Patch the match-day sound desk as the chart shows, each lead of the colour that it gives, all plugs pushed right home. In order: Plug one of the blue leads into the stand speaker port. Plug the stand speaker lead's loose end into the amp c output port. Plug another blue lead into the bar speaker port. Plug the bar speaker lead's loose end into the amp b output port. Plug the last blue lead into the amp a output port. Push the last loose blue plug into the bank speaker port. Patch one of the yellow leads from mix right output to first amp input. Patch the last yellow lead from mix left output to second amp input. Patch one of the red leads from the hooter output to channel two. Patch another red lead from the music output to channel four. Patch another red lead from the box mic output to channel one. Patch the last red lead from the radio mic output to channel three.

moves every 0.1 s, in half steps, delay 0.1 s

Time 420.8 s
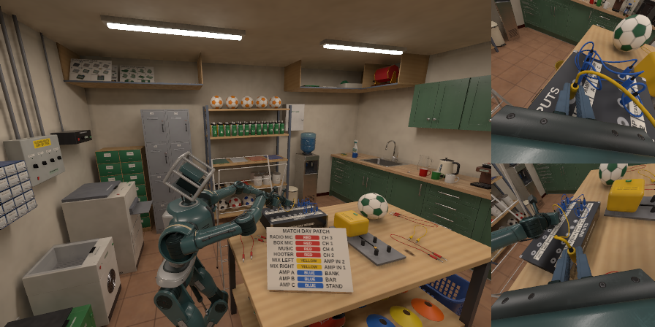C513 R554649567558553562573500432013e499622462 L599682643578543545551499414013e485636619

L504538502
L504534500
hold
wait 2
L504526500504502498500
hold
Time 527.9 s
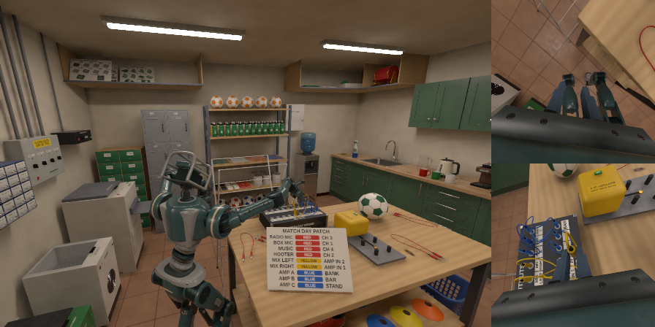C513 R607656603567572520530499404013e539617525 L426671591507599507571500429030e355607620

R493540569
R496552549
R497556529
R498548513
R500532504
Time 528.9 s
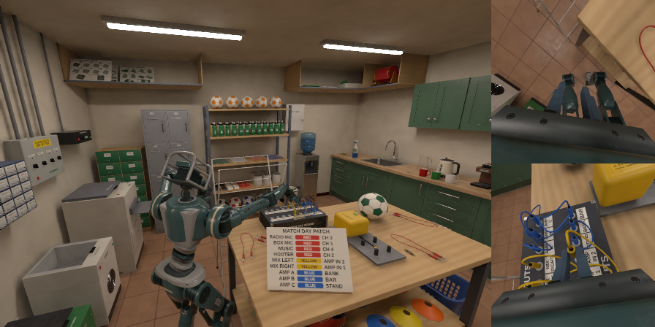C513 R605672616567571520529500404013e534626538 L426671591507599507571500429030e355607620

R501510497
R500522496499500498500
R502528495
R501526497
R501520497
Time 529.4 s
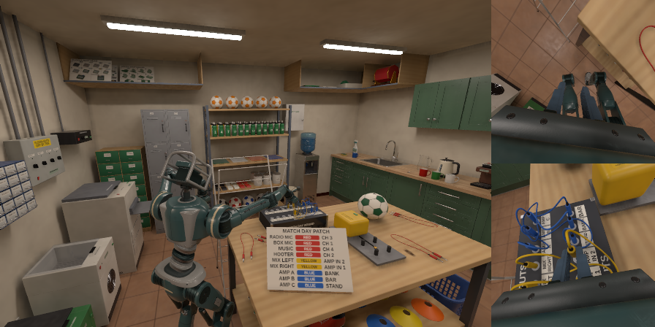C513 R605676616568571520529499404013e535628538 L426671591507599507571500429030e355607620

R500514500
R500514500
R500514500
hold
hold
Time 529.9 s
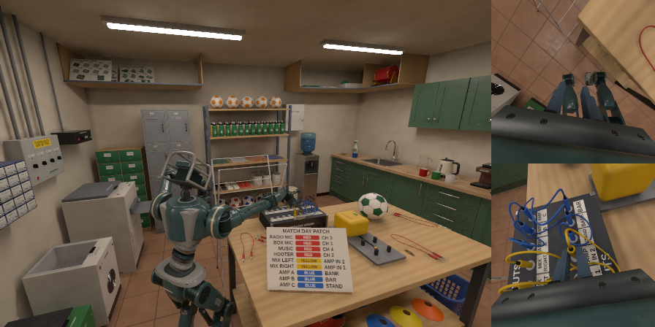C513 R605681616567571520529499404013e535629538 L426671591507599507571500429030e354607620

R500500500499500498500
hold
hold
R502508499
R502516499
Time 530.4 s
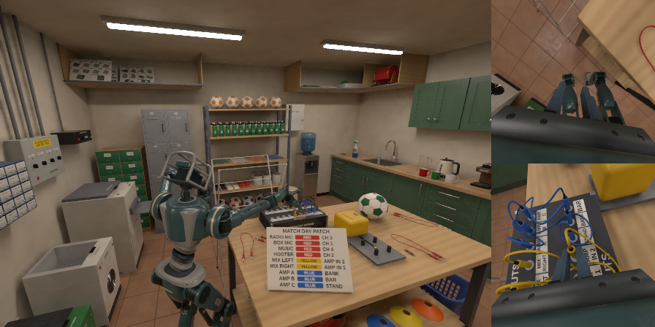C513 R605681616568571520530499404013e535630538 L426671591507599507571500429030e355607620

R502520499
R504526500
R507530501
R507530501
R507536501
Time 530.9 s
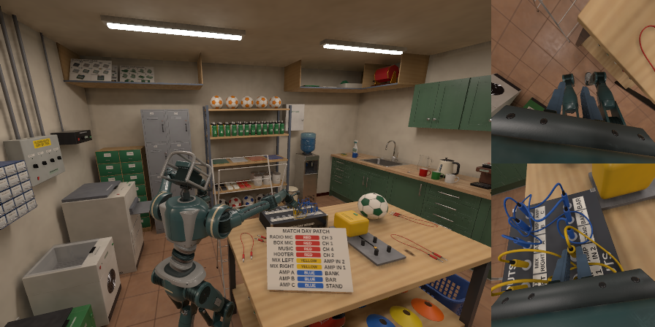C513 R605683616568570520529499404013e534632539 L425671591507599507571500429030e355607620

R509542500
R509546500
R508550498
hold
hold
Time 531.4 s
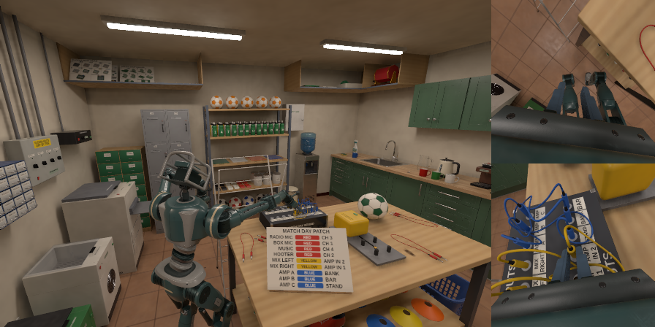C513 R605684616570569521529499404013e535632539 L425671591508599507571500429030e354607620

hold
R508542498
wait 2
R506532499
R504524498497500504500
R501514497499500503500
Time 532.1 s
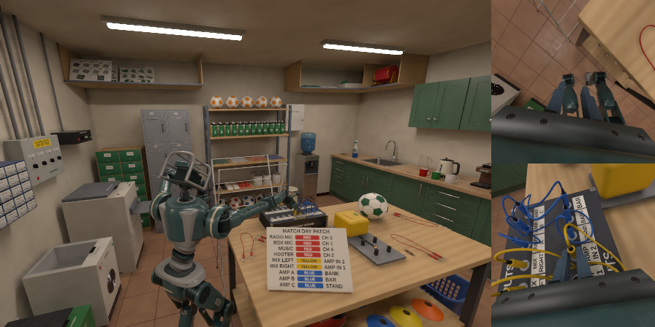C513 R605685616570569520529499404013e535632539 L425671591507599507571500429030e355607620

R498506496500498500500
R499504498
R501504497
R502508499
R504510498
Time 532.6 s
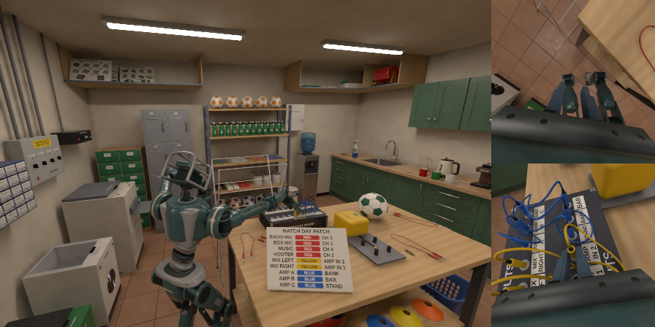C513 R605685616570569520529498404013e535632538 L426671591507599507571500429030e354607620

R504514498
R506520499
R506526499
R506530499
R506534499
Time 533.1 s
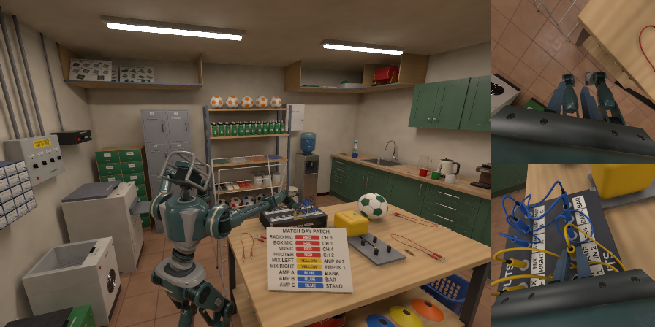C513 R605685616570568520529498404013e535632539 L425671591507599507571500429030e354607620

R508536498
hold
hold
hold
R505516497
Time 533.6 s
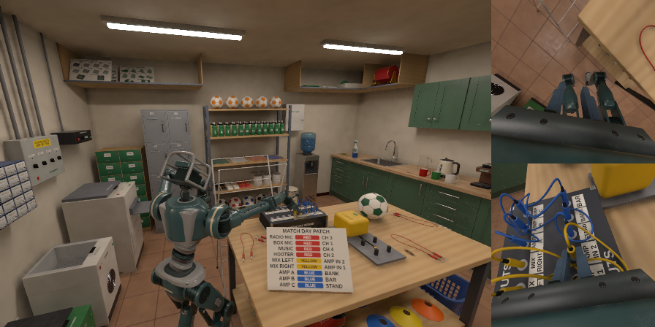C513 R605687616570568520529498404013e535633539 L425671591508599507571500429030e355607620

R503506496499498503514
R501502497
hold
hold
R498498501
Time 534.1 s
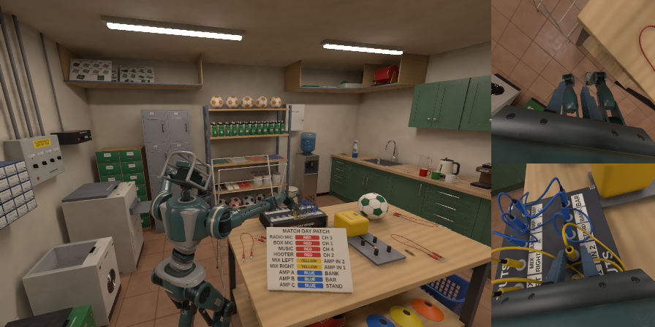C513 R606687615570569520529498404027e535632538 L426671591507599507571500429030e355607620

R496488500
R495470498
R490446498
R485428497
R478422493
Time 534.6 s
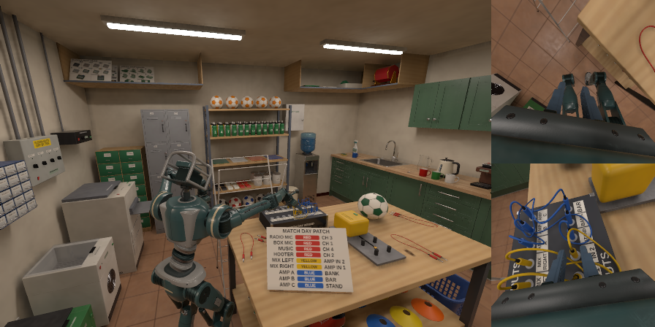C513 R603676615570569520530498405027e536626535 L426671591507599507571500429030e354607620

R469422489497496504503
R450432481494488505500e508448455
R427442472493482508500
R410452466490478512500
R402456463489476513500
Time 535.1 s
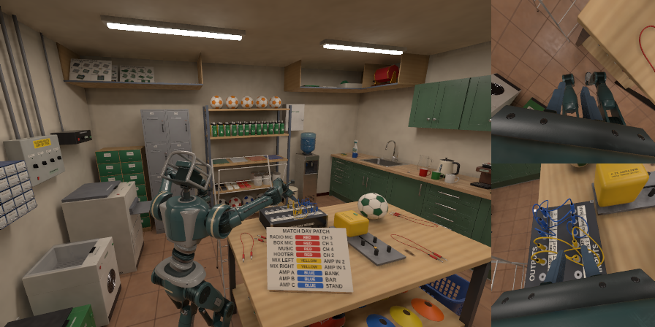C513 R587657609563574525541496409030e539613521 L426671591507599507571500429030e354607620

R399458462488474511500
R399460462488472511500
R400468464490474512500
R404474467492476511500
R398480468492474511500e498486465
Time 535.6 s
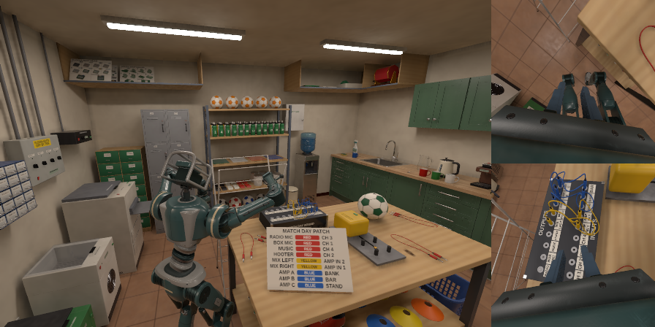C513 R560647599548582531563493422030e540608506 L426671591507599507571500429030e354607620

R389482468492470511500e497486468
R386484467492470511500e498490474
R385484465492470511500e496490479
R385486465494470510500e495490482
R388484466496470509500
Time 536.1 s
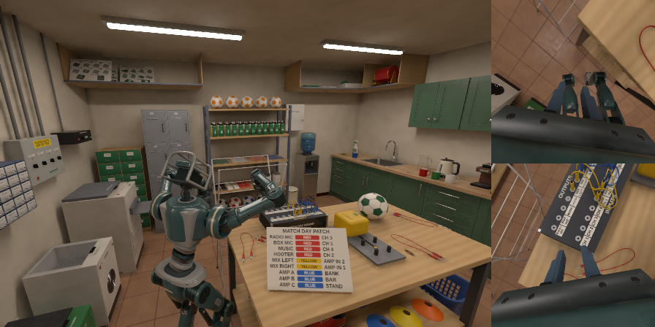C513 R529642589531587537582495443030e539605499 L426672591507600507571500429030e354607620

R389484468496472509500
R396486468496474509500
R420490476497478508500
R447492485498486505500
R474496493
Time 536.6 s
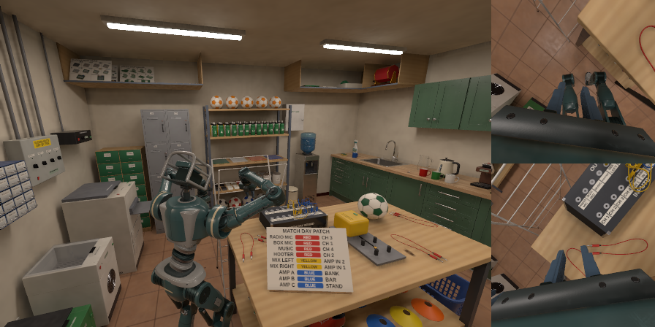C513 R505638582518590541592499462030e538602498 L426671591507599507571500429030e354607620

R490500498499498503500
hold
hold
B500500499
B497498492
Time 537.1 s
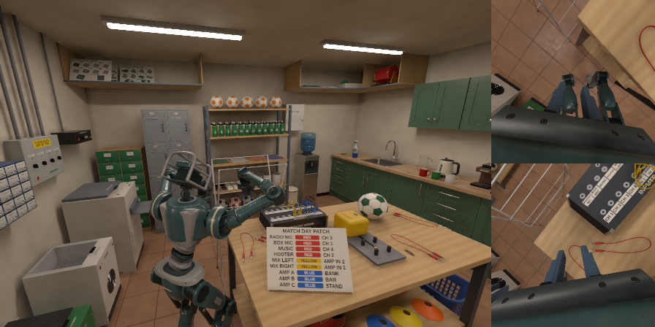C513 R504638582516590540593500463030e538602498 L426671591507599507571500429030e355607620

B492496480
B486493466
B481491453
B477489443
B474487435
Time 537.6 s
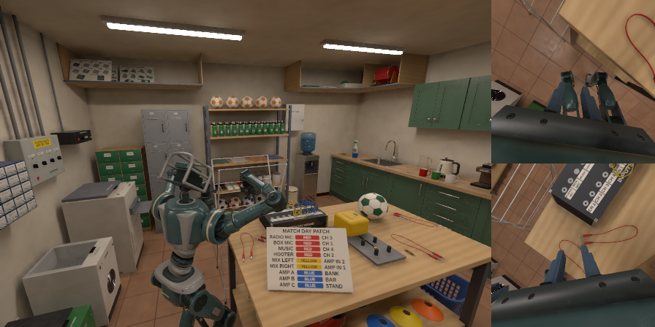C513 R513638559522590538586500450030e534602471 L436672580508600506560500420030e370607618

B473486430
B472487428
B472487429
B474488434
B477489441
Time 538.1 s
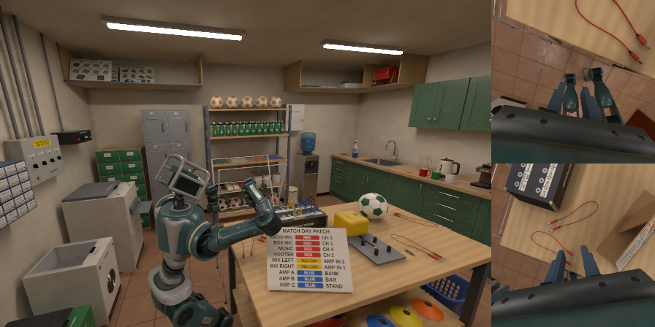C513 R520638514531590531570500429030e517602424 L452671554509599504537500407030e398607609

B480490450
B485492462
B491495476
B496498490
hold
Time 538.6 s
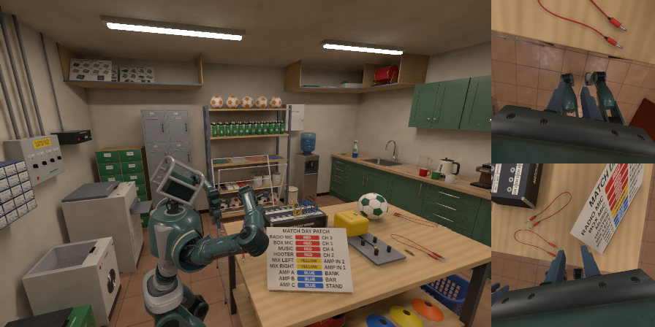C513 R519638492535590527560500420030e504602403 L456671540510599503524500403030e410607602

hold
hold
hold
L513504501494492501503
L528508503486480503500
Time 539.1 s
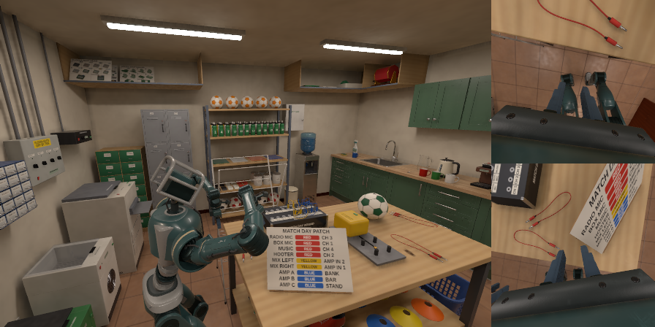C513 R519638492535590526560500420030e505602404 L457672541509600501527498404030e410608602

L546514505474466508500
L561520507468456511500
L574522510463450515500
L579522509461448518500
L577522508464450520500e529536499
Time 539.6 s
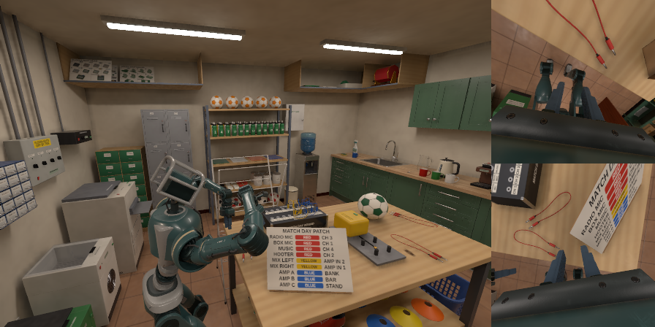C513 R519638492535590526560500420030e505602404 L475677543502596473565478427033e414619605

L575520508465452523500e535534493
L576520510464452527500
L579520509466452533500
L577524508465454537500
L571528506468458537500
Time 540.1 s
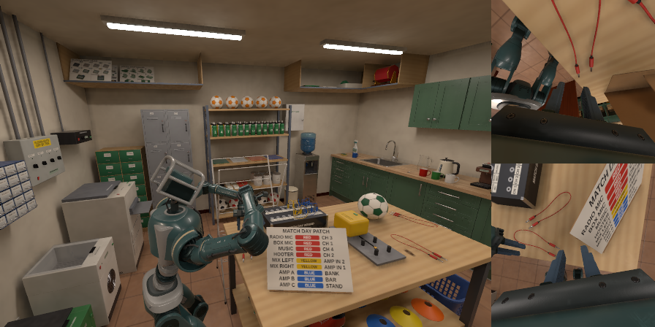C513 R519638492535590526560500420030e505602404 L496683545495581442595485472033e427631600

L559542503475468529500
L547554501483478520500
L533552499491488511500
L522540499497494505500
L510522499
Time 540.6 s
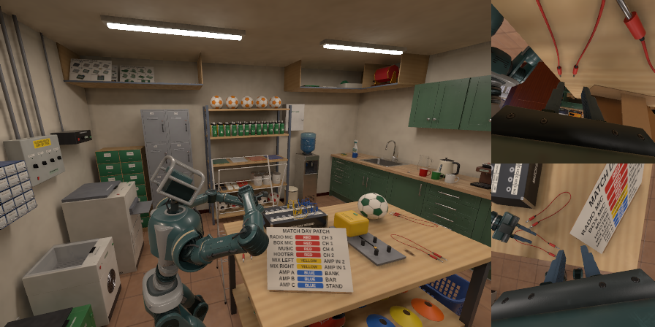C513 R519638492535590526560500420030e505602404 L508695545494570429600501491033e437643593

hold
hold
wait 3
L502500501
L501500503
hold
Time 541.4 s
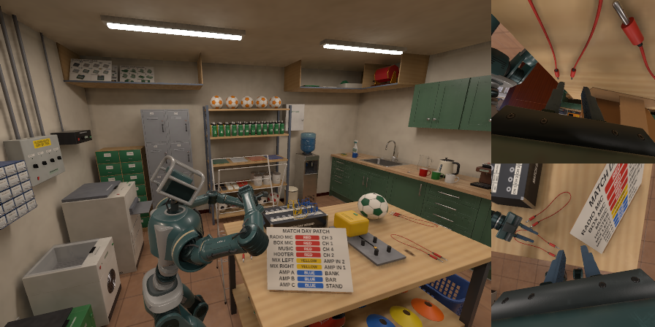C513 R519638492535590526560500420030e505602404 L508696546494571430600500492033e438643593

hold
hold
L500508488
L497518475500498500500
L496528460500496500500e501502498
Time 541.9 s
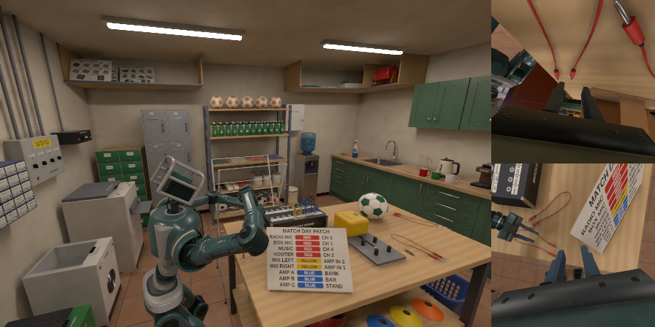C513 R519638492535590526560500420030e505602404 L508698543494571430600500492033e438644592

L495534450500494500500e498508499
L495538443501494498500e502516497
L494542445500494500500e507518493
L496536460500496500500
L499530476500496500500
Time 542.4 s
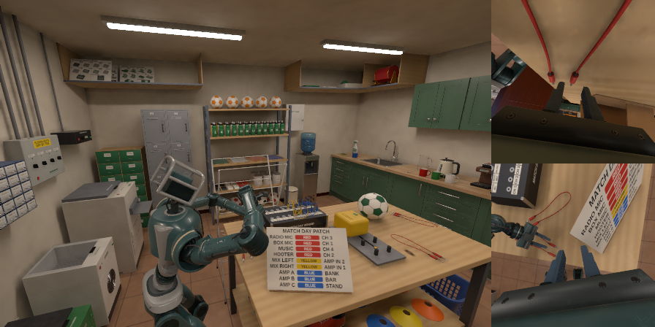C513 R519638492535590526560500420030e505602404 L507708529498571429600500497033e439647591

L500524488
L499522494
L499518497
L501514498
hold
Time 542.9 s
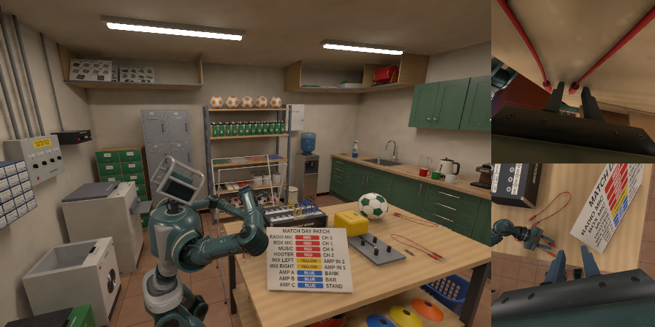C513 R518638492535590526560500420030e505602404 L506713528499571429600500498032e440650590

hold
L500508500500500500468
hold
hold
hold
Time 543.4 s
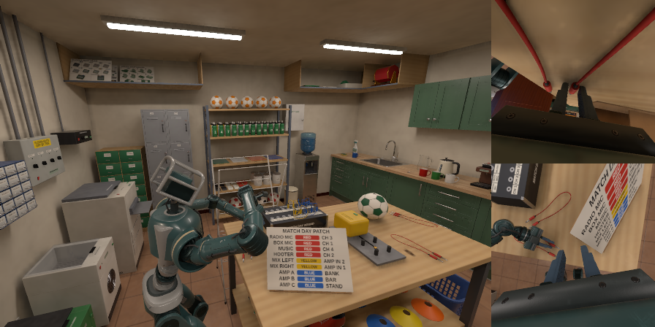C513 R518638492535590526561500420030e505602404 L506713528499570429600500498014e439651590

hold
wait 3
L500500500
L498492499
L496476500
L493460500501502498500
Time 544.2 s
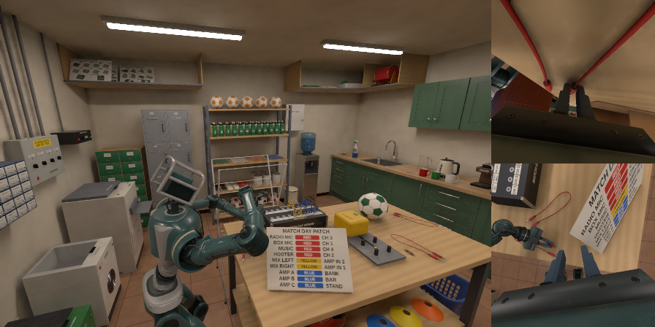C513 R519638492535590526560500420030e505602404 L506710527499571429600500498013e439649591

L492444502503504495500
L492428505507508488500
L495416509514514478500
L496408510517520468500e482426515
L502400513525528459500e479422511
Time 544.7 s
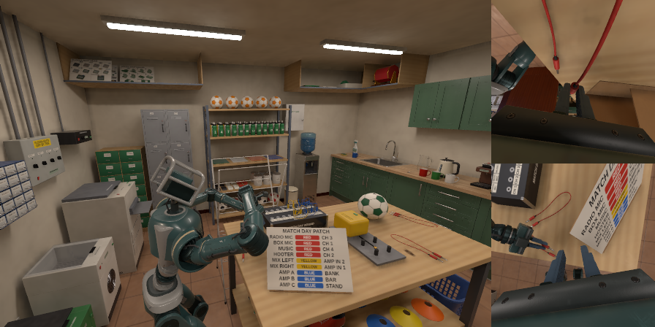C513 R519638492535590526561500420030e505602404 L504690529505577436598483487013e434634596

R499502502500500500520 L504394517531536453500e478422505
R490508513501504498500 L506392518537540452500e480420497
R478518529501510494500 L507388519539542451500e478422494
R460532550502516489500 L506384520543544456500e481424486
R444544569503522488500 L508382521547546458500e482426480
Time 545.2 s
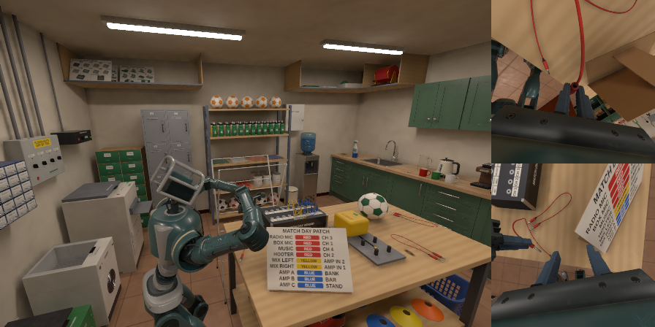C513 R514643499540588525555498416050e505598411 L506659534523589462569457442013e429613595

R437548576504524486500 L506388520546544463500
R436548578504524486500 L505394522547542470500
R436550578506524487500 L506394525549542474500
R437548579508524486500e459468653 L507396528550540477500
R436548580509524485500e444480656 L508396533550536477500
